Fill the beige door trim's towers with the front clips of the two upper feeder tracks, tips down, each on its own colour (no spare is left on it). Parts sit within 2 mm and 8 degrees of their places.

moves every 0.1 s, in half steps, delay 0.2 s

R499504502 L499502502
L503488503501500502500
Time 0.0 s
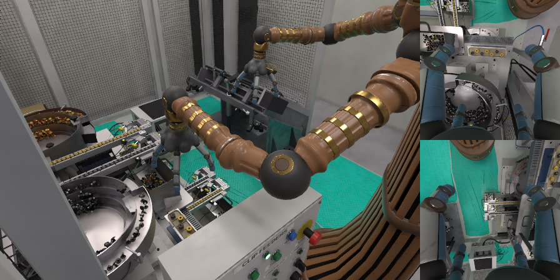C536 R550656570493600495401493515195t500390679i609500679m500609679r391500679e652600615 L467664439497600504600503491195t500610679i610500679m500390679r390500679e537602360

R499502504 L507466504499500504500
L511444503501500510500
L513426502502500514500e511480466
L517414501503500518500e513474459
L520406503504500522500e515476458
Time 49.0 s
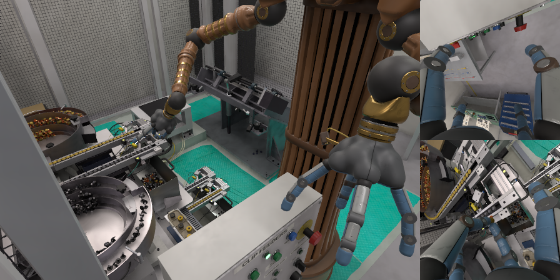C536 R421695535446580528552558437001t500489678i616500677m501510678r376500674e478599614 L561613333478592467539540583195t500610679i610500679m500390679r390500679e675587362

R559554430502496500500t500503498i501500500m499495497r495500497
R559554431t500502499i506500498m499496498r492500495
R559552429500496500500i508500496r491500494
R559552429498496500500i507500496r493500495
R557552428498496500500i506500496
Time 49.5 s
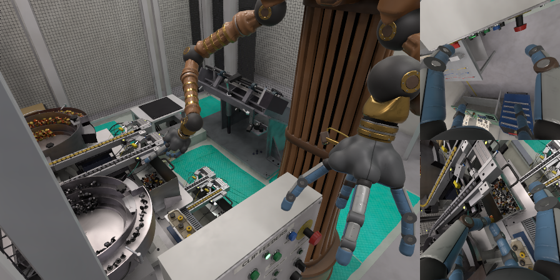C536 R437708514444578529553560440002t500489678i618500676m500510678r372500672e475614594 L561613333478592467539540583195t500610679i610500679m500390679r390500679e675587362

R559552431500496500500
R559552431500496500500
R557552428498496500500r497500498
R557552430493496495500t500503498i501500500
R556550432487496488500t500504498i499500501m500495497r498500498
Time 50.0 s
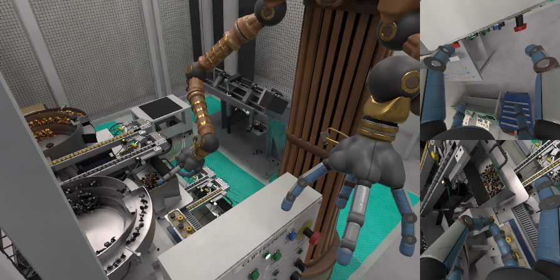C536 R453722493443578528555561442002t500489678i627500671m500510678r368500669e479628572 L561613333478592467539540583195t500610679i610500679m500390679r390500679e675587362

R552546436482496484500i496500502m500493496r501500500
R547542441477498477500t500505497i493500504m500492495r503500502
R539540446473498475500t500506497i492500504m500491495
R531538447471496474500t500507496i493500503m500490494r499500499
R519538446471498472500i495500502
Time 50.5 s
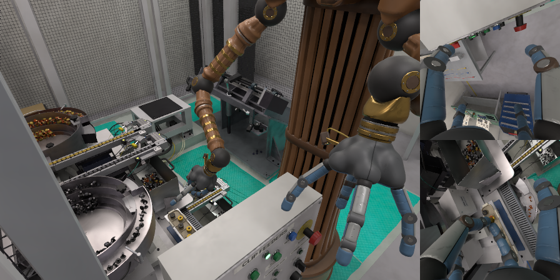C536 R469736473453587517562546437001t500489678i624500673m500510678r371500671e487638561 L561613333478592467539540583195t500610679i610500679m500390679r390500679e675587362

R509542443471498472500
R494546435471498474500
R481550427473498477500
R466548429480498483500
R457542436487498490500
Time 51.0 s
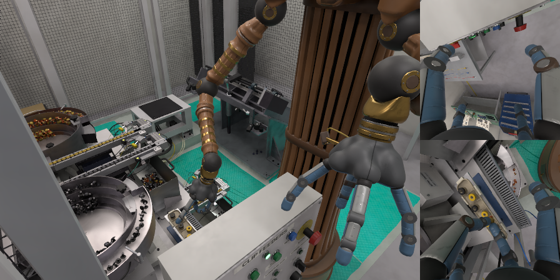C536 R473750453478597492571510430001t500489678i617500676m500510678r376500674e492643558 L561613333478592467539540583195t500610679i610500679m500390679r390500679e675587362

R462530449493500495500
R470520464
R482508484
hold
R498498504t500506497i499500501m499492495r495500497
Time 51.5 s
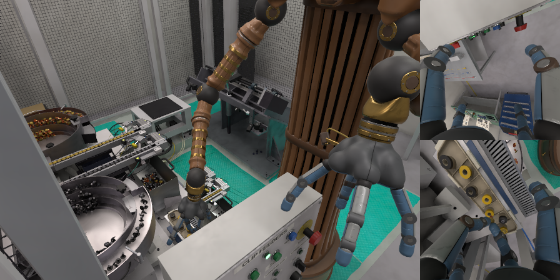C536 R465760438485598485572501430001t500489678i617500676m501510678r376500674e492642543 L561613333478592467539540583195t500610679i610500679m500390679r390500679e675587362

Rt500503498i501500500m499495497r494500496
Rt500502499i505500498m500496498r492500495
R497506506i508500496r493500495
R495510505i508500496r493500495
R495510505i506500497r494500496
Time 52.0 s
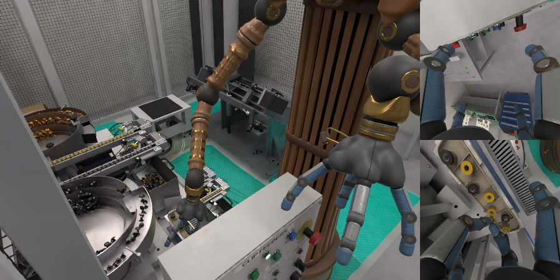C536 R464760437484597484572500430001t500489678i618500676m500510678r373500672e492642543 L561613333478592467539540583195t500610679i610500679m500390679r390500679e675587362

R500508504
R502506504i503500498
R501504506
R499504506
R499504506
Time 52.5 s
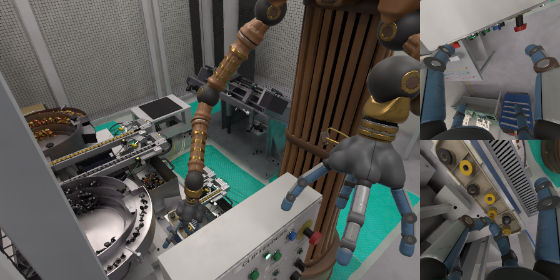C536 R464762437484597484572500430001t500489678i627500671m500510678r365500667e493642542 L561613333478592467539540583195t500610679i610500679m500390679r390500679e675587362

R502504504
R502504504
R501504506
R499506506
R499508506
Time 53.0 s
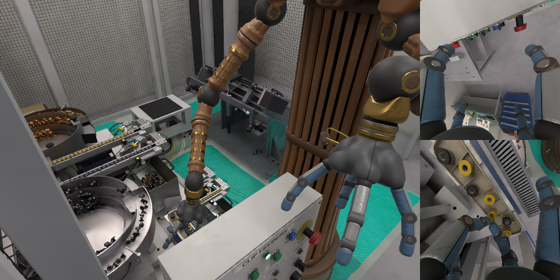C536 R464763437484597484572500430001t500489678i628500671m501510678r365500667e493643541 L561613333478592467539540583195t500610679i610500679m500390679r390500679e675587362

R502506504
hold
R501502506
hold
R501500506
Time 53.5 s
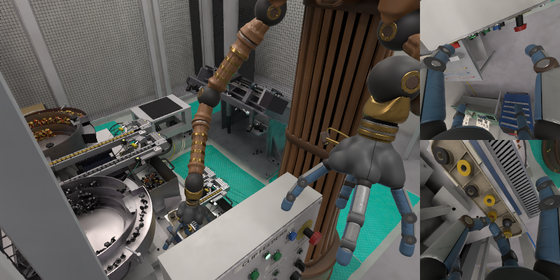C536 R463765437484597484572500430001t500489679i628500671m501509678r365500667e494643540 L561613333478592467539540583195t500610679i610500679m500390679r390500679e675587362

hold
hold
R501498506
R503498506
hold
hold
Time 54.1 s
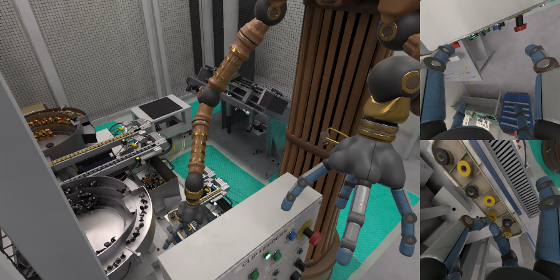C536 R464764437484597484572500430001t500489679i628500671m501509678r365500667e494643541 L561613333478592467539540583195t500610679i610500679m500390679r390500679e675587362

hold
R501508506
R501514506e497492457
R501516506
R501512508
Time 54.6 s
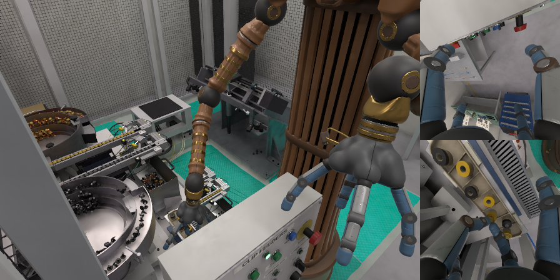C536 R464766437484597484572500430001t500489679i628500671m501509678r365500667e494643540 L561613333478592467539540583195t500610679i610500679m500390679r390500679e675587362

R503508508
R501506506r499500499
Rt500501499i505500497m500499499r497500497
Rt500497500i512500492m500503500r492500494
Rt500495501i515500489m500506501r490500492
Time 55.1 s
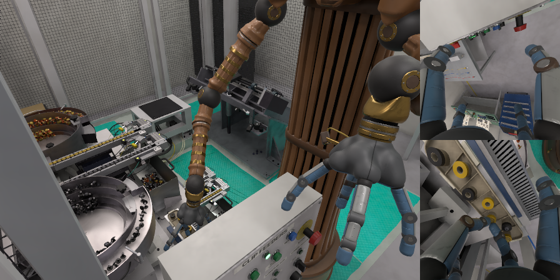C536 R464768438484597484572500430001t500489678i629500670m500510678r364500666e494643539 L561613333478592467539540583195t500610679i610500679m500390679r390500679e675587362

Rt500495501i512500490m500507501r492500493
Rt500494502i507500494m500507502
R501500508
R501482510t500494502m500501500
R507460513498500500500t500498501m500499500r497500497
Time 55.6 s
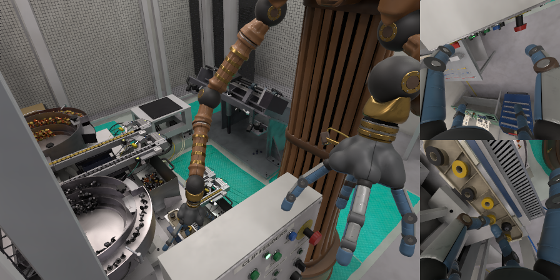C536 R464768438484597484572500430013t500484678i646500658m500517679r358500661e494643539 L561613333478592467539540583195t500610679i610500679m500390679r390500679e675587362

R522446531t500501500r497500497
R538442553e486492549
R546444572500502502500r497500497e483486558
R545448582501502506500t500501500r497500497e488488563
R528448588504504515500r497500497
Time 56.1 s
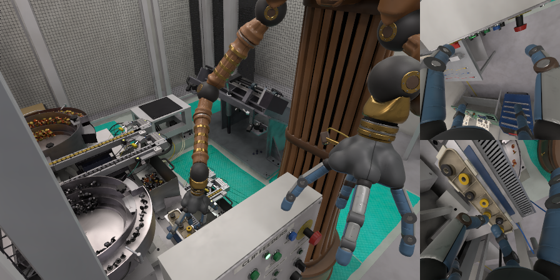C536 R470755445483597483571500430014t500483679i646500658m500516679r360500662e492643553 L561613333478592467539540583195t500610679i610500679m500390679r390500679e675587362

R503446591507508525500r494500494
R486450583510510531500
R473458573512510534500
R464462566514510532500
R456462563516512532500
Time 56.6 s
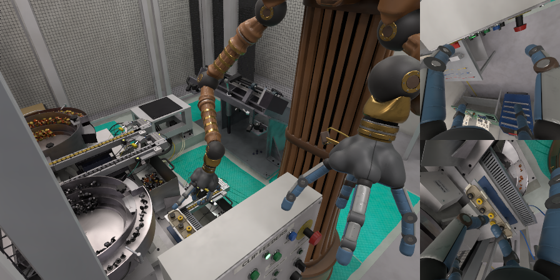C536 R472740468463592488565517426013t500484679i646500658m500516679r360500663e492640576 L561613333478592467539540583195t500610679i610500679m500390679r390500679e675587362

R452460565518514530500
R449456570519514528500
R443452576516514520500
R438450579515516510500
R436448581512516503500
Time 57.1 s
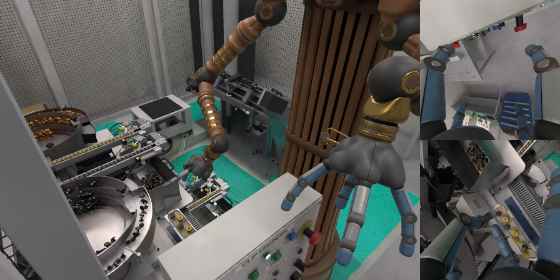C536 R459728486439579506549543424013t500484679i646500658m500516679r360500663e489636581 L561613333478592467539540583195t500610679i610500679m500390679r390500679e675587362

R436448579510514501500
R434448581508516499500
R436448581508516497500
R436448581506514497500
R438448581506514499500e487472523
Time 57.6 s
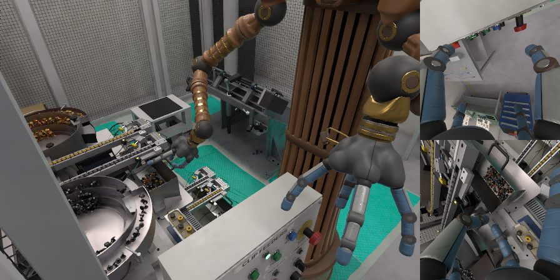C536 R441713509440577522537551422013t500484679i646500658m500516679r360500663e485626594 L561613333478592467539540583195t500610679i610500679m500390679r390500679e675587362

R438448581506514499500
R436450581504514498500
R434456583504514498500
R433462587504514497500
R433468589502512496500
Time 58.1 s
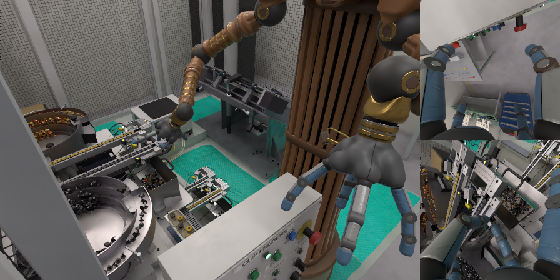C536 R422697533447577534527554420013t500484679i646500658m500516679r360500663e484613610 L561613333478592467539540583195t500610679i610500679m500390679r390500679e675587362

R431476588501510494500
R431484590491508489500e485454520
R433490591480506483500e494452530
R437494587472504483500
R442500580468502482500
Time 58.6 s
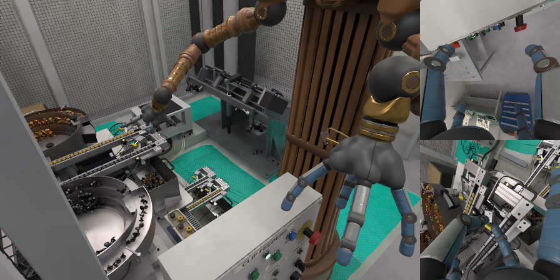C536 R405691555456582536524550417013t500484679i646500658m500516679r360500663e485604619 L561613333478592467539540583195t500610679i610500679m500390679r390500679e675587362

R443506574468500482500
R442514568468500484500
R438528563465500486500
R433542558465498488500
R430554548473498491500
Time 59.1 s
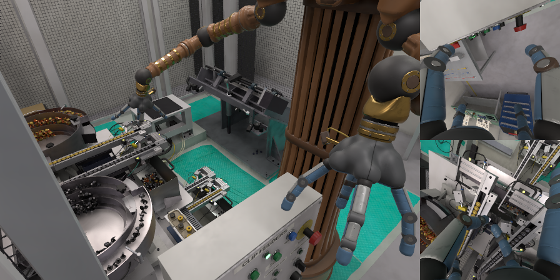C536 R387694575473596508529515405013t500484679i646500658m500516679r360500663e492599630 L561613333478592467539540583195t500610679i610500679m500390679r390500679e675587362

R435564535483500494500
R451562518490500497500
R469550508
R486528502
R500512502
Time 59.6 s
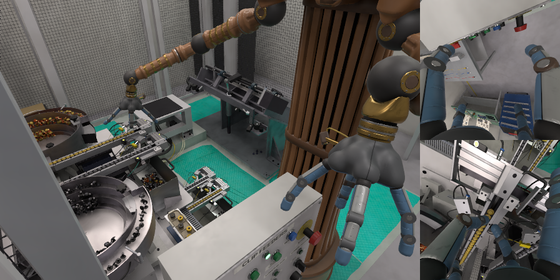C536 R372707583480598492530498405013t500484679i646500658m500516679r360500663e485605619 L560613333478592467539540583195t500610679i610500679m500390679r390500679e675587362

hold
hold
R500504500
hold
R504508502
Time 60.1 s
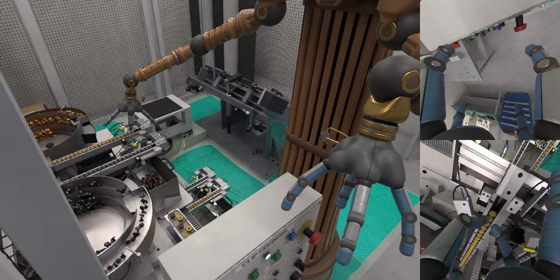C536 R371709583479598493530499405013t500484679i646500658m500516679r360500663e484606616 L561613333478592467539540583195t500610679i610500679m500390679r390500679e675587362

R507518505500500502500
R507526507
R505528507
R503526504
R502522502
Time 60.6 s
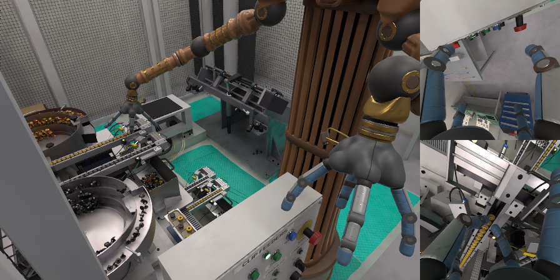C536 R372713583478597493530500405013t500484679i646500658m500516679r360500663e485608616 L561613333478592467539540583195t500610679i610500679m500390679r390500679e675587362

R500514502
R502512502t500504500m500495500
hold
Rt500504500
R502512500t500504501m500496501
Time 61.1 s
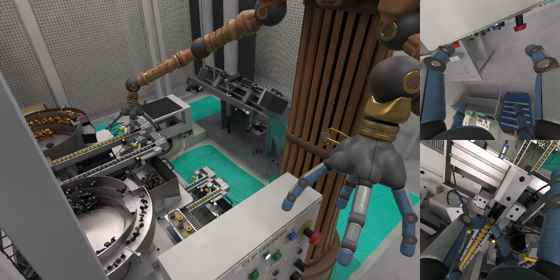C536 R372715583478597493530500405004t500488678i646500658m500512678r360500663e484609614 L561613333478592467539540583195t500610679i610500679m500390679r390500679e675587362

Rt500499500m500499500
Rt500502498i497500502m500495497r496500496
Rt500505496i493500506m500492494r499500500
Rt500506496i492500506m500491494r503500503
R502510502t500507496i492500506m500489493r506500504
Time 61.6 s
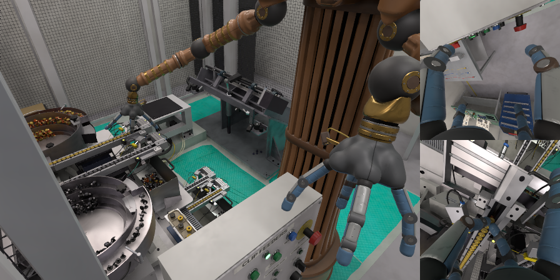C536 R372715583478597493530500405002t500489678i644500659m500510678r360500663e484609614 L561613333478592467539540583195t500610679i610500679m500390679r390500679e675587362

R502502502i492500506r508500506
R502494502i492500505r508500506
R502484502t500506497i492500505m501491495r508500505
R502478502t500503498i492500505m501495497r504500502
R502474502t500502499i494500504m501496498r499500499
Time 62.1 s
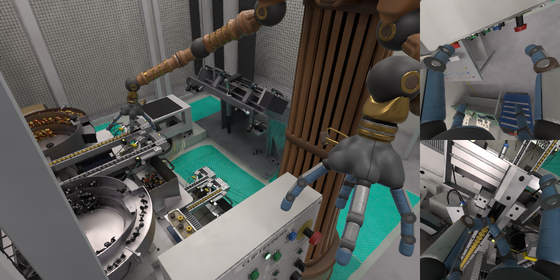C536 R372714583478597493530500405002t500489678i631500668m499510678r369500670e485609614 L561613333478592467539540583195t500610679i610500679m500390679r390500679e675587362

R502472504r500500499
R502472504i501500500
R502480504
hold
R502502502i501500499r499500500
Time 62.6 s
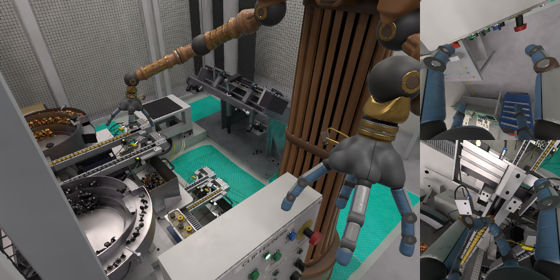C536 R372706583478597493530500405002t500489678i626500672m500510678r373500671e486606618 L561613333478592467539540583195t500610679i610500679m500390679r390500679e675587362

hold
hold
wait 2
R500506502
hold
hold
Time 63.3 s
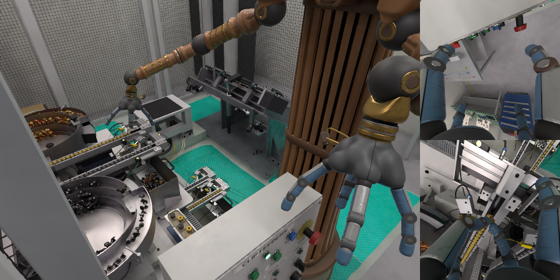C536 R372706583478597493530500405002t500489678i627500671m500510678r372500671e486606619 L561613333478592467539540583195t500610679i610500679m500390679r390500679e675587362

hold
R518482500
R537462494e504482519
R554450486t500503498i501500500m500495497
R566446472502498498500t500504498i499500501m500494497r502500501
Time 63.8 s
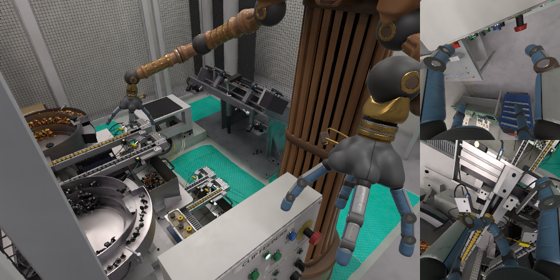C536 R375703582478597493530500405002t500489678i627500671m500510678r372500671e487606620 L560613333478592467539540583195t500610679i610500679m500390679r390500679e675587362

R574452453508496501500t500505497i496500502m500493496r504500502
R576466439514496504500i495500503m500492495r505500503
R571480432523494507500t500506496i494500503m500490494r507500503e470486482
R563492429531494508500t500507496i494500503m500489494r506500503
R557502430533494510500r505500502
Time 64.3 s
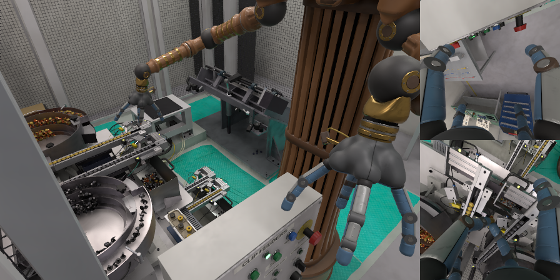C536 R394690569475597501532509406002t500489678i624500673m500510678r376500673e497602632 L561613333478592467539540583195t500610679i610500679m500390679r390500679e675587362

R553508432533494510500i495500502r504500502
R550510434535494512500
R552512434535494512500
R557520428533492514500
R560528423529490514500
